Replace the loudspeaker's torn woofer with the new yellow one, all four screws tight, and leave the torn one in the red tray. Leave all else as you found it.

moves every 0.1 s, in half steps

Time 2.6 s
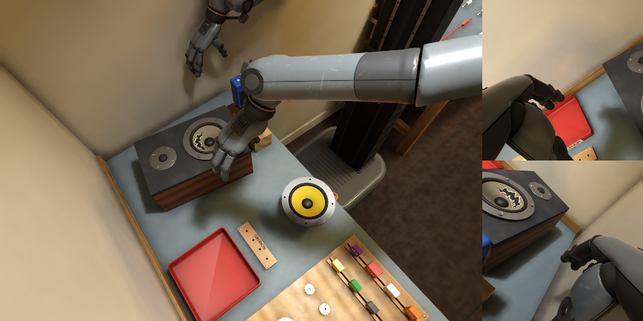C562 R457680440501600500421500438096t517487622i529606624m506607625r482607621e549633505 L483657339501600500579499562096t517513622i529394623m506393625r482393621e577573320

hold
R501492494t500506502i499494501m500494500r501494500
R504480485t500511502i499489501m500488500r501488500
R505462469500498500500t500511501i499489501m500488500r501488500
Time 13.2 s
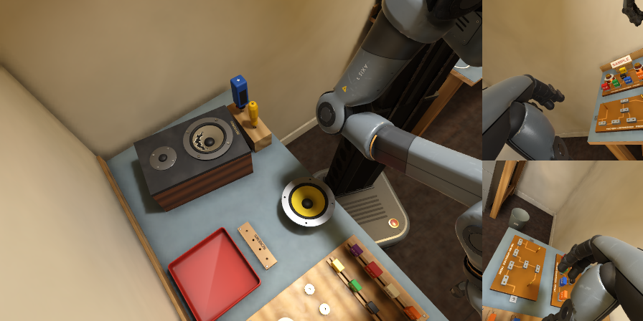C562 R579649253500600500529500404064t517506624i527587625m506587625r484588621e540636352 L662648264484594469536535586096t517513622i529394623m506393625r482393621e704632383

R497498505 L497498505 B500500455
B500500451
R498500500 B500500445
B500500440
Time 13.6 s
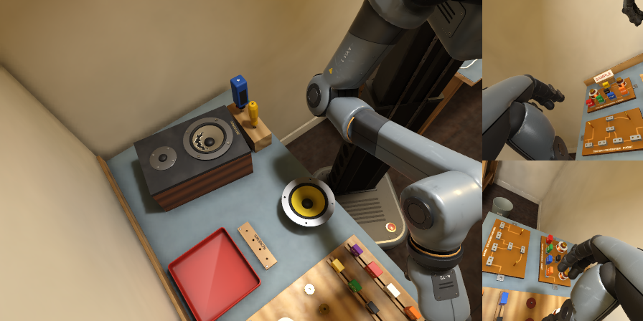C562 R560648260500600500514500401064t517506624i527587625m506587625r484588621e536636363 L643648259479593471549536580096t517513622i529394623m506393625r482393621e703632370

B500500436
B500500432
B500500427
B500500424
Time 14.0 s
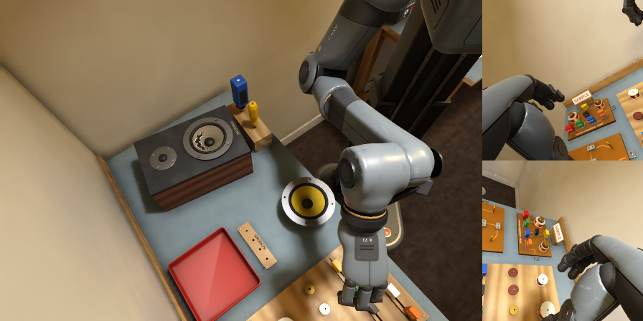C562 R538649271500600500497500400064t517506624i527587625m506587625r484588621e533636379 L621648255475594475562535570096t517513622i529394623m506393625r482393621e698632352

R498500502 B500500422
L498500500 B500500420
B500500418
B500500416
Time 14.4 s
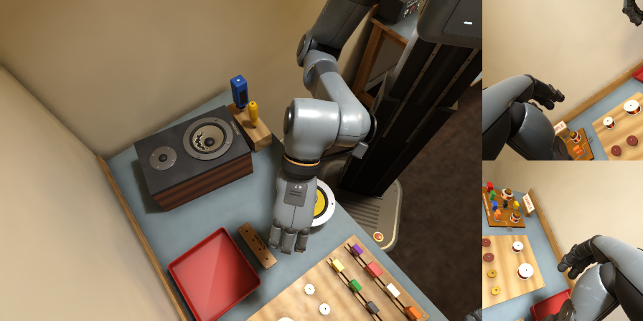C562 R510649296500600500470500405064t517506624i527587625m506587625r484588621e534636399 L585648258469594483579535551096t517513622i529394623m506393625r482393621e687632333

R500498502500502500500 B500500415
B500500415
B500500414
B500500414
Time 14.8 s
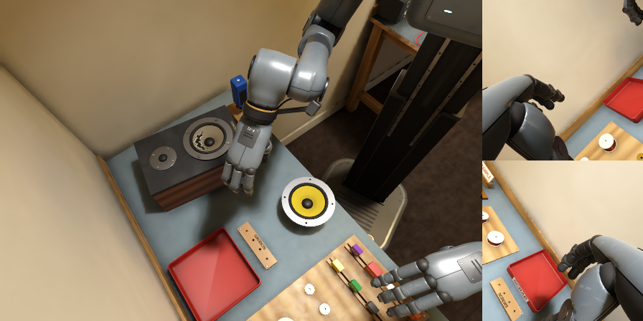C562 R491649325500600500446500416064t517506624i527587625m506587625r484588621e540636419 L554648270466594491589535529096t517513622i529394623m506393625r482393621e671632316

B500500416
B500500418
B500500420
B500500422
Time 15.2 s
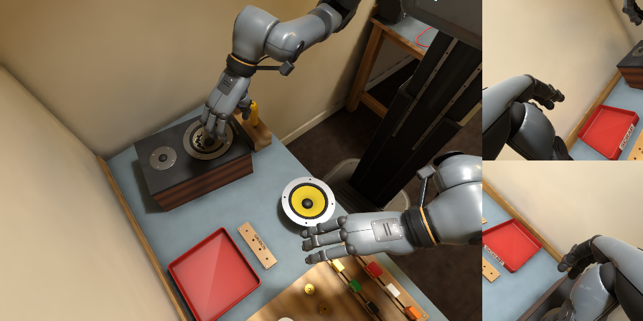C562 R480649358500600500427500432064t517506624i527587625m506587625r484588621e551636436 L527648288465594500593535506096t517513622i529394623m506393625r482393621e652632304

B500500425
B500500429
B500500433
R500500498 B500500437
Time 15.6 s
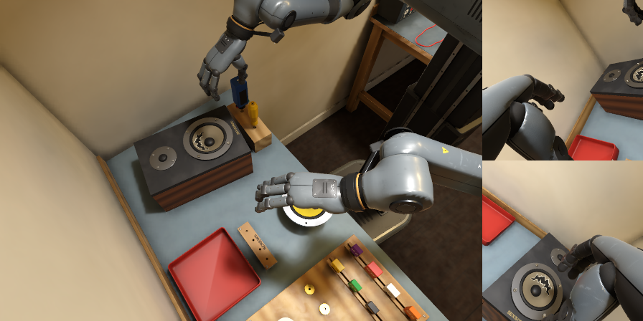C562 R477649388500600500414500450064t517506624i527587625m506587625r484588621e564636448 L508648310465594508592535485096t517513622i529394623m506393625r482393621e633632297

L502500498 B500500442
B500500447
B500500452
B500500457
